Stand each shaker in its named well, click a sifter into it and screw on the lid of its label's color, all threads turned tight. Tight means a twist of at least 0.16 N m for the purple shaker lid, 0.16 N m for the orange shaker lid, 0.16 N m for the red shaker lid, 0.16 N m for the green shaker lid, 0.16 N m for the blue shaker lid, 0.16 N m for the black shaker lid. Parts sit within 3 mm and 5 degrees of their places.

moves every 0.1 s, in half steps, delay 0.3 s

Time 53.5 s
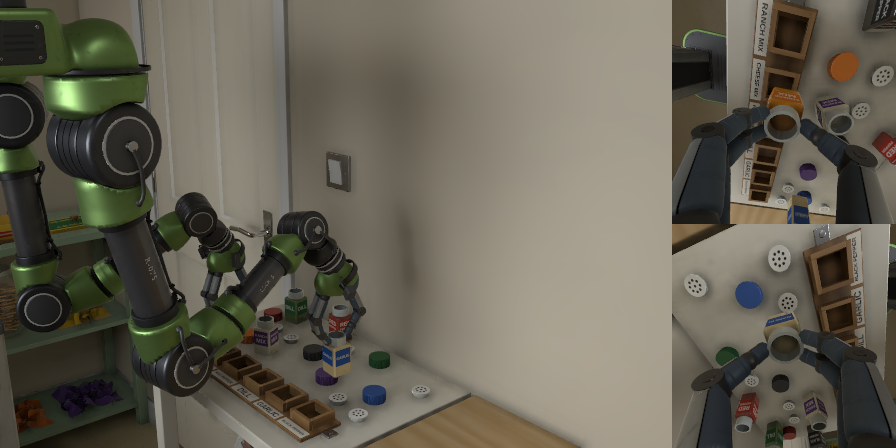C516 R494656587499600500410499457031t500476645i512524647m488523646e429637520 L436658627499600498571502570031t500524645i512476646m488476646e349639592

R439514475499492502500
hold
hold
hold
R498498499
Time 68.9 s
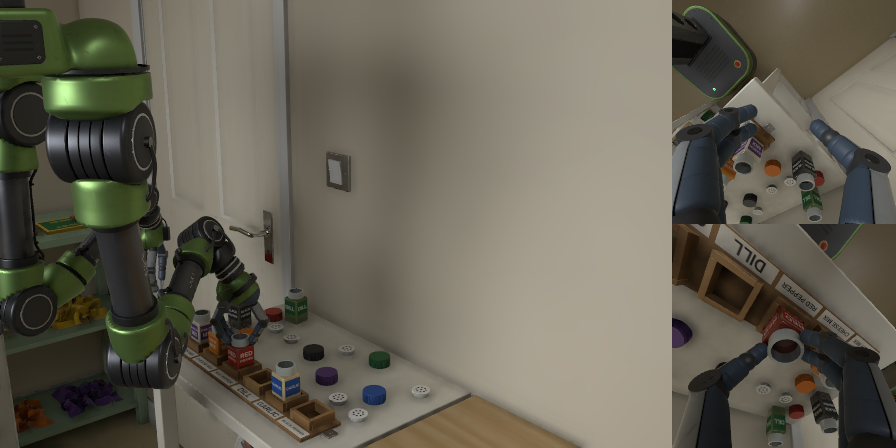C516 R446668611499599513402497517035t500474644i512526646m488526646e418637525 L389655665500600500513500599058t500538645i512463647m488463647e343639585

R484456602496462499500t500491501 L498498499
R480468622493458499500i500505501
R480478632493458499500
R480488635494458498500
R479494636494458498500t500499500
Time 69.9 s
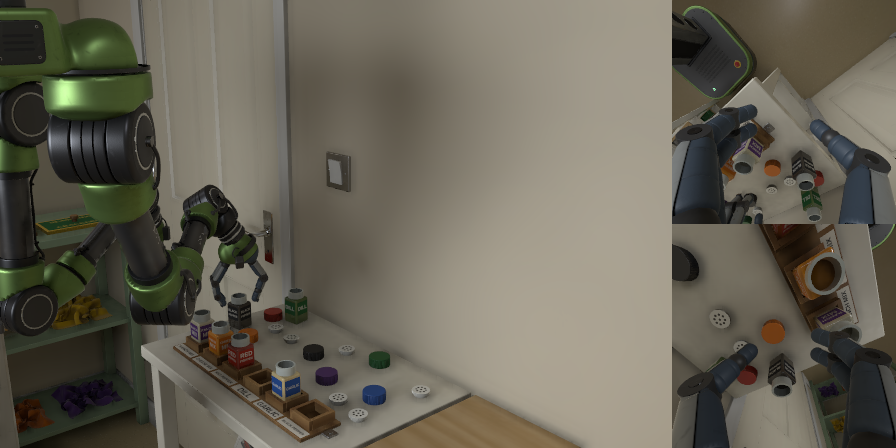C516 R440659650496600503404497472059t500462645i512538647m488537646e420623557 L389655666500600500513500599058t500538645i512463647m488463647e343639585

R484522594500460497500
R490518558501472498500
hold
hold
hold
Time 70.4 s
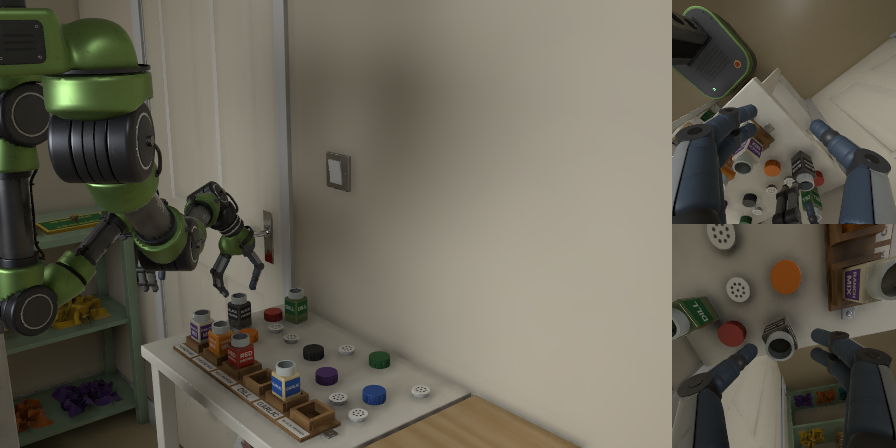C516 R437663674499600498416498446059t500462645i512538647m488537646e419605577 L389655666500600500513500599058t500538645i512463647m488463647e343639585

hold
R500498497
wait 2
R501516498t500508500i500491499m500492500
R501534498t500512500i500488499m500488500
R501536498t500512500i500488500m500488500
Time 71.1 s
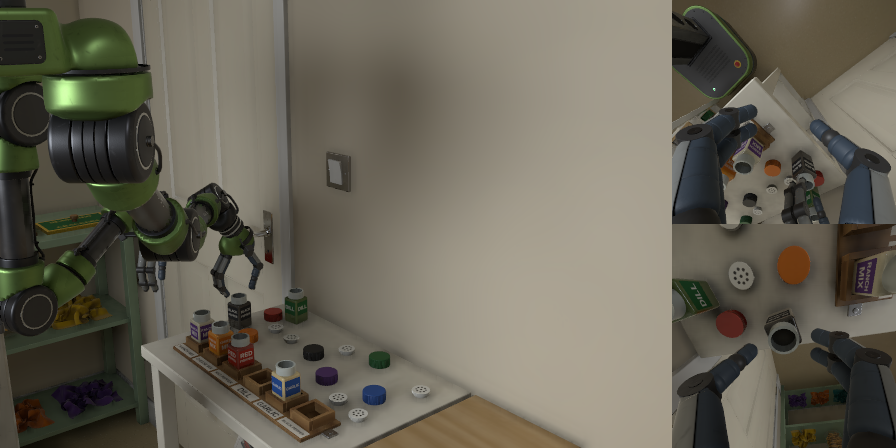C516 R437664676499600499418498442059t500462645i512538647m488537646e419601580 L389655666500600500513500599058t500538645i512463647m488463647e343639585

R500524497t500504500i500497500m500497500
R500512497t500504499i500497500m500497500
Rt500508498i500493499m500494499
Rt500513496i500489497m500490498
hold
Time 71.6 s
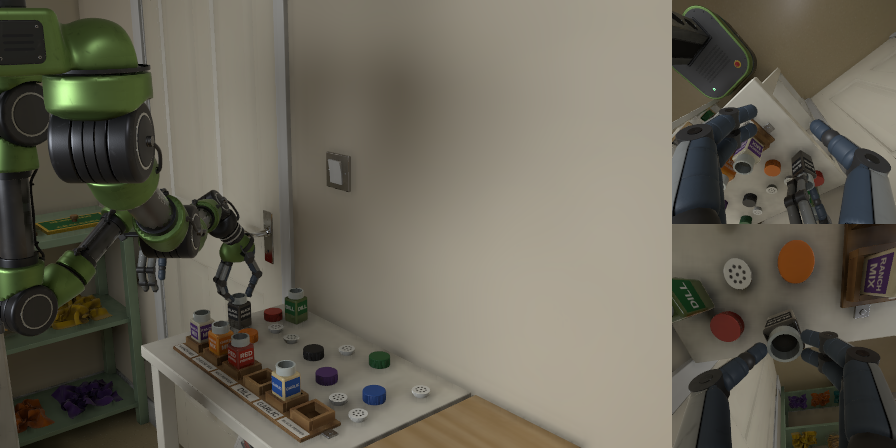C516 R437669676499600499418498442036t500473645i512526647m488526646e419600581 L389655666500600500513500599058t500538645i512463647m488463647e343639585

R500498497t500512497i500490498m500492498
hold
R500496497
R501490496t500511497i500489497
R505466484
R513438467500502500500
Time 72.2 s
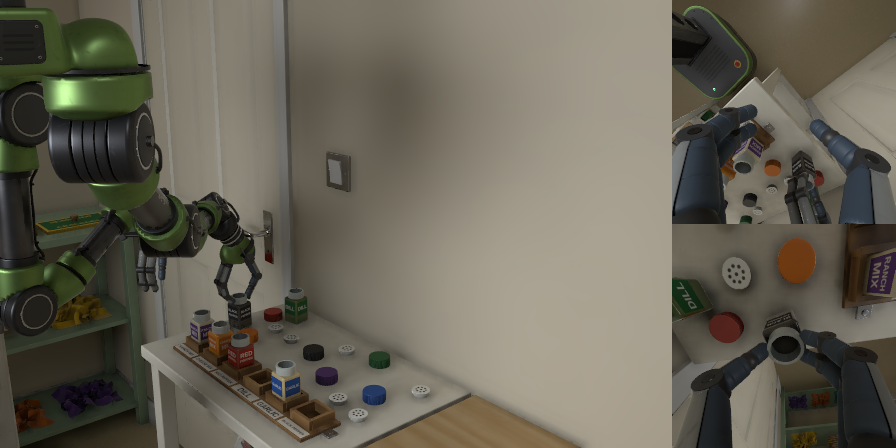C516 R437670677499600499418498442031t500476645i512525647m488523646e419600581 L389655666500600500513500599058t500538645i512463647m488463647e343639585

R525418439
R536412409500504500500 L505496497
R545420385500504500500 L530498504
R550430372500504500500 L563498511
R555442365500504500500 L599500520500502500500
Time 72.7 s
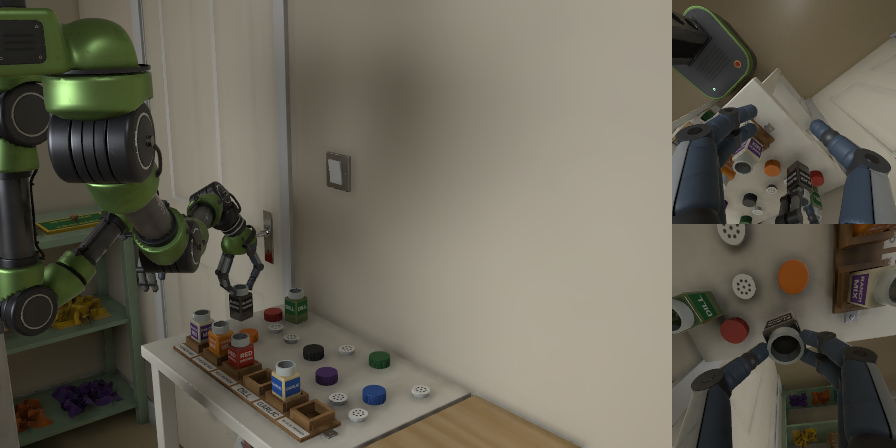C516 R439661671499600499418498443031t500476645i512525647m488523646e420606577 L389655666500600500513500599058t500538645i512463647m488463647e343639585

R557452364497504500500 L624500527
R558458362497506500500 L637502529
R557464359 L643502529500502500500
R559468358498504499500 L643504529
R560472356498504499500 L643504529
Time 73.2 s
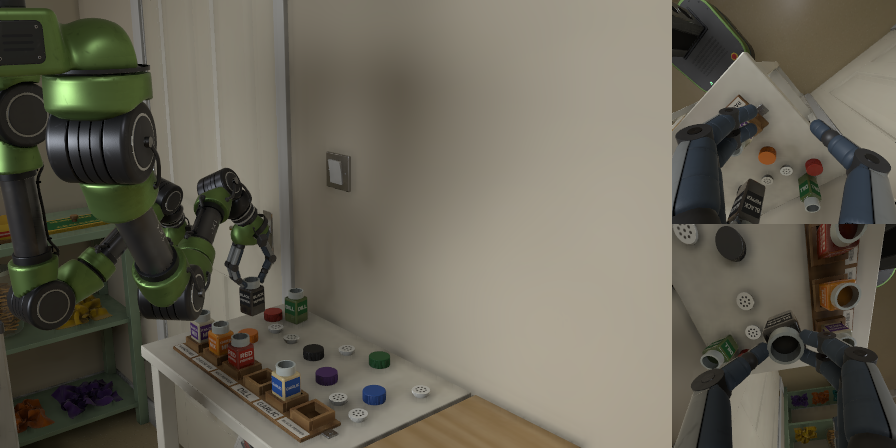C516 R449648647499600500416499445031t500476645i512525647m488523646e423622559 L404655669500600499513501599058t500538645i512463647m488463647e349639593

R560474356498506499500 L643504529501502498500
R559478358 L645506530
R559482358499506502500 L645508530
R559484358 L643510529500502500500
R560488356497506500500 L643514529
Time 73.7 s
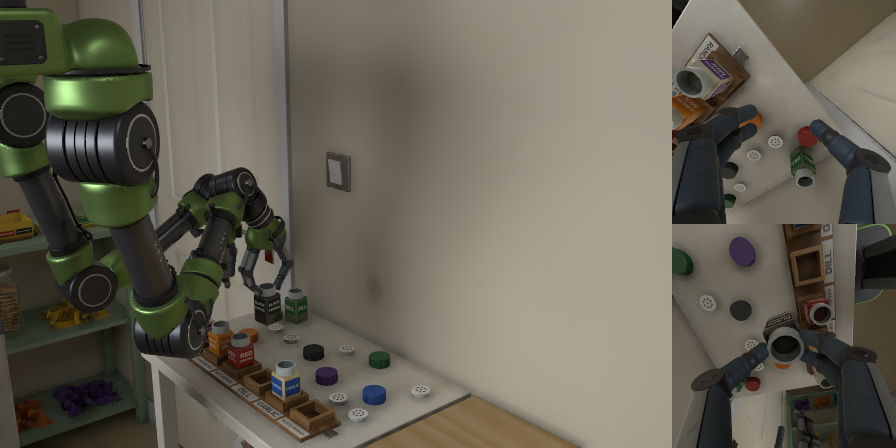C516 R461642619499600500414499448031t500476645i512525647m488523646e426631541 L433656676500600499515501599058t500538645i512463647m488463647e367636608

R559490358 L637518529500504500500
R559494358498506499500 L618526524
R559498358498506499500 L594532520
R557506359500506500500 L560526511
R554518364500508500500
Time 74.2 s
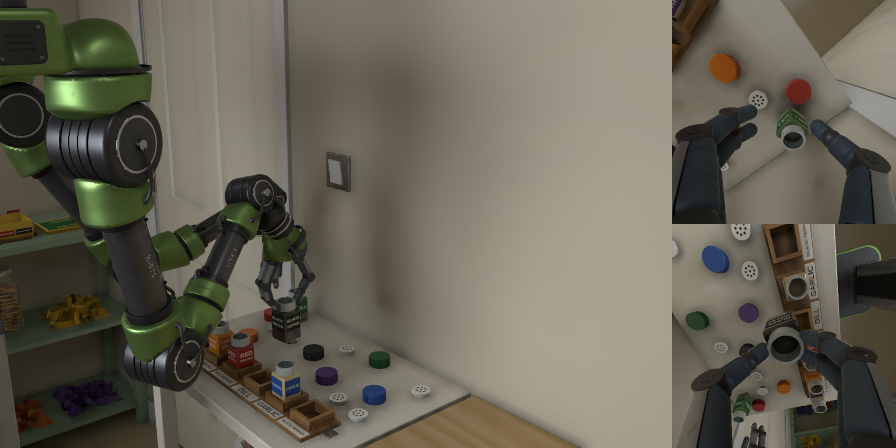C516 R473640591498600499413498451031t500476645i512525647m488523646e426636525 L461660682499600499516502599058t500538645i512463647m488463647e387626618

R544548389498510499500
R530580420498512499500
R516598454498510499500
R507598478498508499500
R501570493
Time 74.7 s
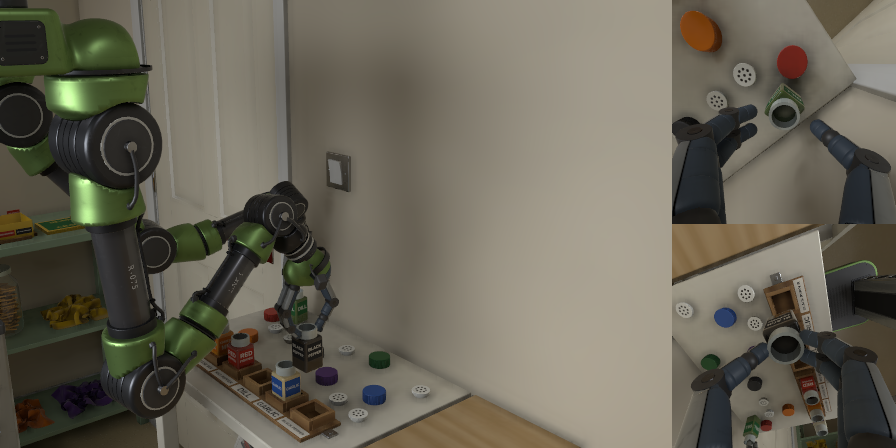C516 R484644565498600500410498456031t500476645i512525647m488523646e421639510 L472664684499600499517501599058t500538645i512463647m488463647e396620622

hold
R498514499501502498500
R497502498
hold
hold
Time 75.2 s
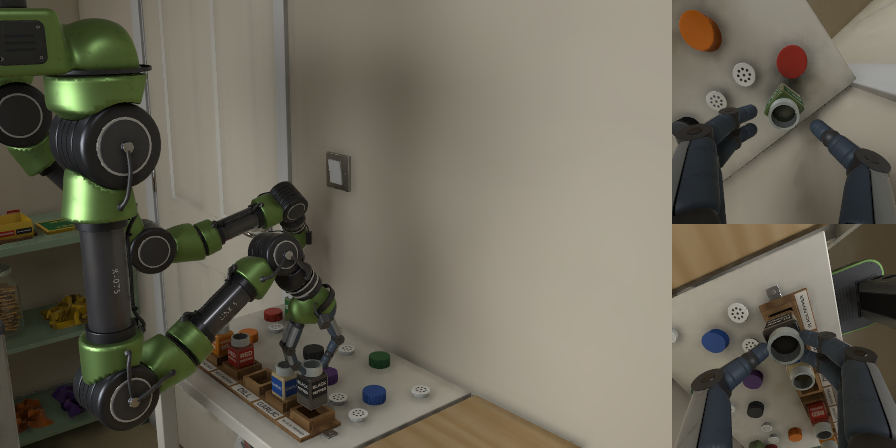C516 R486659561498600499408498460031t500476645i512525647m488523646e412639502 L472664684499600499517501599058t500538645i512463647m488463647e396620622

hold
hold
R499498502
R498498503
hold
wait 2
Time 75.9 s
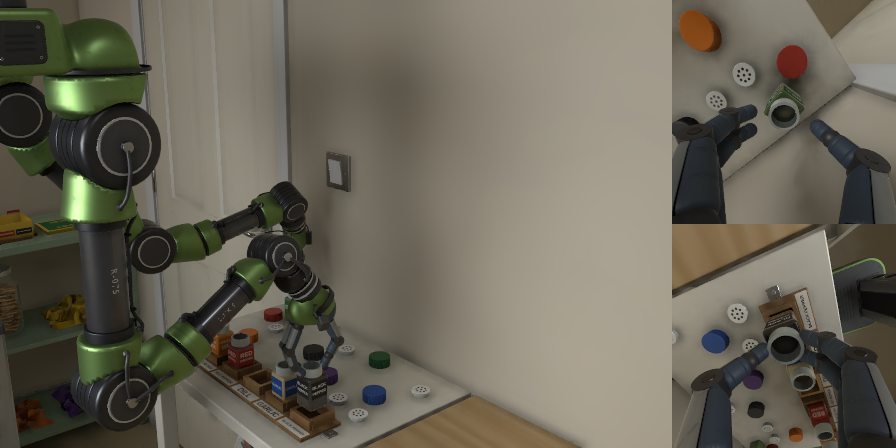C516 R486660561499600499408498460031t500476645i512525647m488523646e412639501 L472664684499600499517501599058t500538645i512463647m488463647e396620622

R498506499497500500500
R498512499497502500500
R500518500497502500500
R497522500
R497526500
R498530499
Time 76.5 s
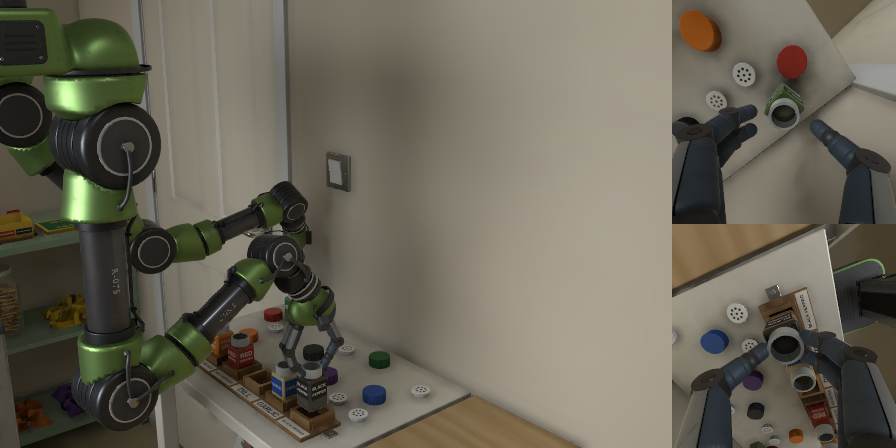C516 R485661562498600498408498461031t500476645i512525647m488523646e412639501 L472664684499600499517501599058t500538645i512463647m488463647e396620622

R498528499
R498524499
R498514499
hold
hold
